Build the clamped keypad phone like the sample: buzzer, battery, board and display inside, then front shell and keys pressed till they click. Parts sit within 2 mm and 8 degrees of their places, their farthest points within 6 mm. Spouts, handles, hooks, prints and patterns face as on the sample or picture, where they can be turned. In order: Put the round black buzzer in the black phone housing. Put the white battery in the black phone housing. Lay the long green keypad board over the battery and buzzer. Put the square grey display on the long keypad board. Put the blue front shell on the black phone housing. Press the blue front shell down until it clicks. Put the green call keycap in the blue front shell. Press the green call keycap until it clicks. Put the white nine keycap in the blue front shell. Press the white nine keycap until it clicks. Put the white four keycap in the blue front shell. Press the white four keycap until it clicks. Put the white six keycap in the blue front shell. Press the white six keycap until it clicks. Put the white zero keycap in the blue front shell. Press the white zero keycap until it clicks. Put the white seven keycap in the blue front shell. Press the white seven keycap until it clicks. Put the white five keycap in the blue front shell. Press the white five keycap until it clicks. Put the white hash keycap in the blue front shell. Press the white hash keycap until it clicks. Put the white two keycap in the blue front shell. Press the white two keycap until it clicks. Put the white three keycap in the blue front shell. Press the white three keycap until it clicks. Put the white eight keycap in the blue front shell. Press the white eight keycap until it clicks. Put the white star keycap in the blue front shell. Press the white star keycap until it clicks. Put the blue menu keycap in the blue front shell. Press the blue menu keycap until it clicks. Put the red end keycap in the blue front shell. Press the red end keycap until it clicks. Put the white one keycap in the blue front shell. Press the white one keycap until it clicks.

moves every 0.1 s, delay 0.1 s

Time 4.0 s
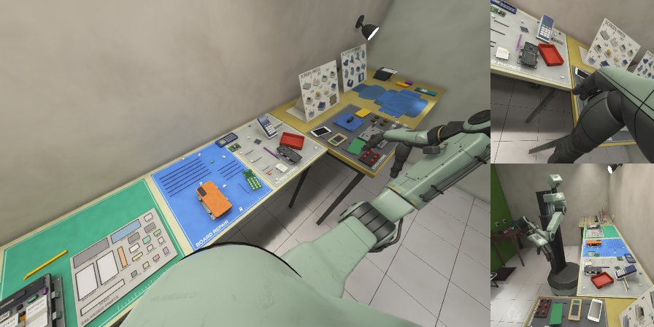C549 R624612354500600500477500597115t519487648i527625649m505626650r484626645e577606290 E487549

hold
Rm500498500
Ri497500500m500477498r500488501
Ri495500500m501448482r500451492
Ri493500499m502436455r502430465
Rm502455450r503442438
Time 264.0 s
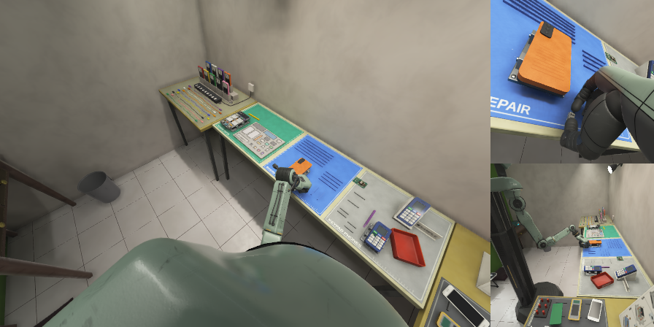C552 R568700363500600500593500536005t522539628i524573630m507552589r487548580e516662268 E540552

Rt500502500i501496500
Rt500504501
Ri500495501
Rt500504500i500495500
Rt500500499i500498499r500500499
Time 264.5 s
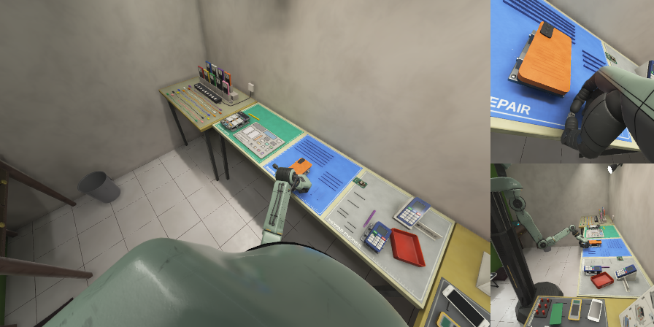C552 R568699363500600500593500536001t522541629i524570632m508552589r487548580e516662268 E540552

Rt501503498i501496497m500500497r500500497
Rt501504497m500500496r500500496
Rt501506498i501495498
Rt500506498m500500496r500500497
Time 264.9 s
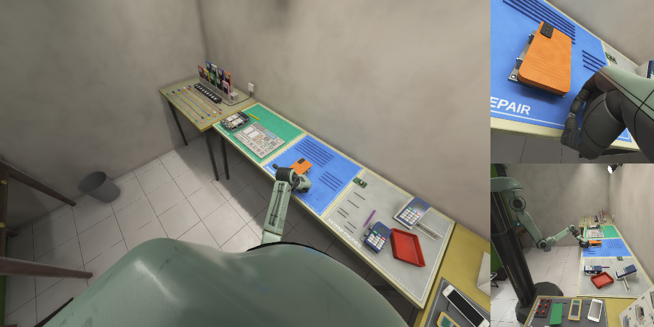C552 R568700363500600500593500536002t523540629i524569631m508552585r487549576e516662268 E540552

R500499500m500500496r500500497
R500496500i501495497m500500496r500500497
R501493499m500500496r500501497
R505491496500497500500m500500496r500501497
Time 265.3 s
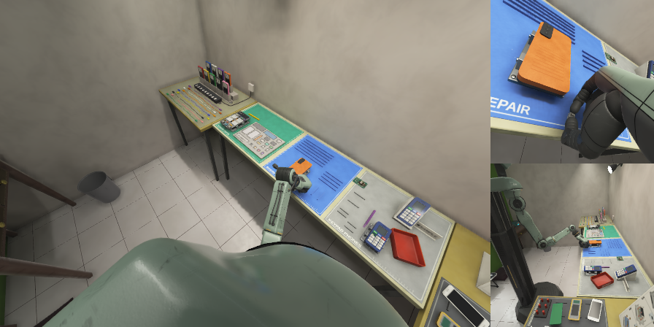C552 R568698363500600500593500537001t522541629i524569631m508552581r487549573e516662268 E540552

R511490492500493500500
R518489486500488500500m500501497r500501497
R523490481500484500500
R526492478500482500500
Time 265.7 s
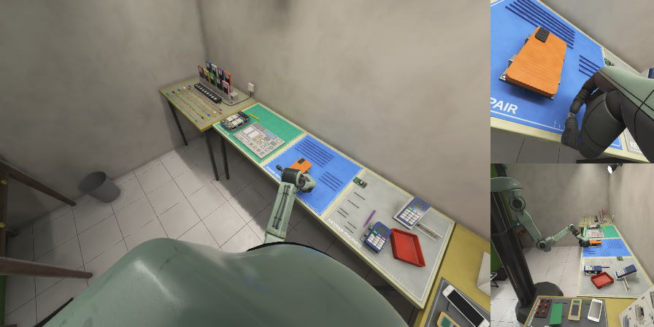C552 R574694359500600500587500549002t522541629i525569631m508553577r487550569e517663264 E540552

R527495477500481500500m500501499r500502498
R527496478500481500500
R527496478500482500500
R527496478500482500500
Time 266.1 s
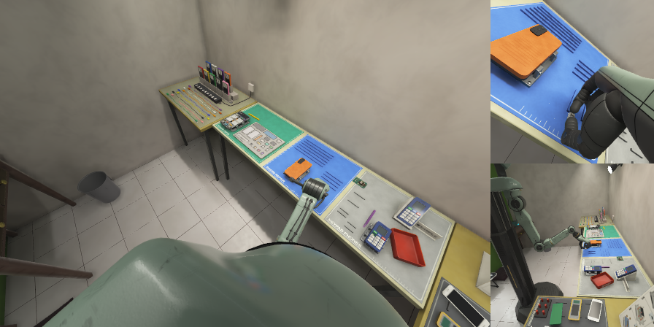C552 R586691349500600500570500572002t522541629i525569631m508554576r487552567e521663259 E540552

R527496478500481499500
R527496478500481499500
R527496478500481500500
R527496478500481500500
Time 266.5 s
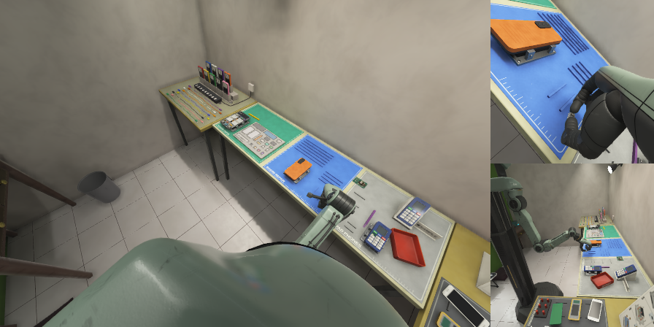C552 R598690339501600500546499589002t522541629i525569631m508554576r487552567e528662258 E540552

R527496478499481500500
R527496478499481500500
R528496478500481500500
R527496478500481500500
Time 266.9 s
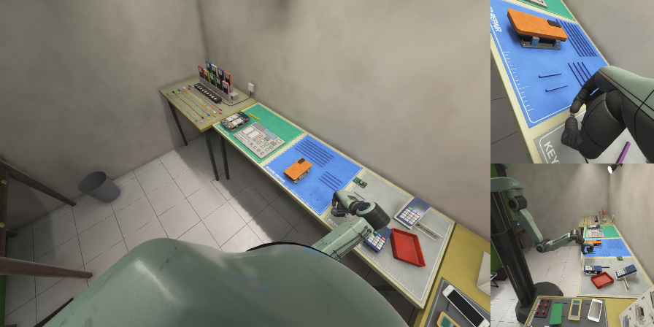C552 R610688329500600500518500598002t522541629i525569631m508554576r487552567e540659259 E540552

R527495478499481500500
R527495478499481500500
R527496478500482500500
R527496478500482500500
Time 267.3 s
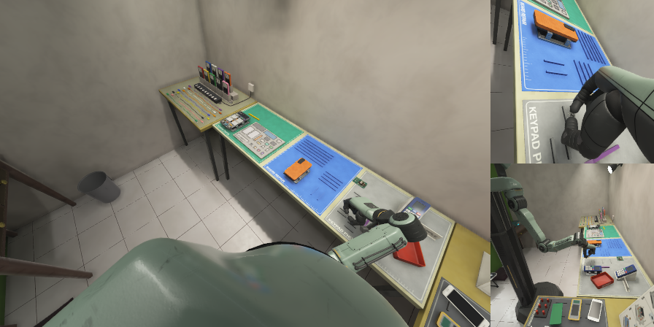C552 R622686320501600500489500599002t522541629i525569631m508554576r487552567e555652259 E540552

R527496478499481500500
R527496478499481500500
R527498478499482500500
R524504480499483500500
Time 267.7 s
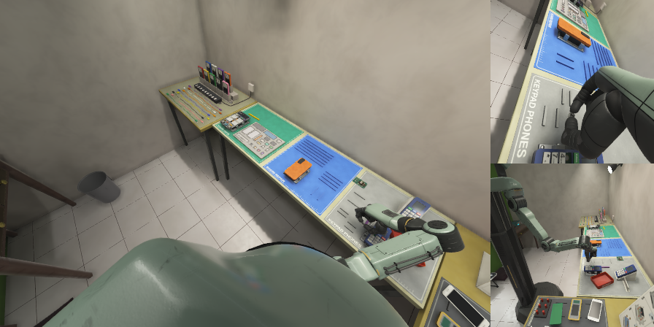C552 R633685310500600500461500592002t522541629i525569631m508554576r487552567e571641260 E540552

R520508483500485500500
R514508489500490499500
R508507494499495499500
R503504497499498500500
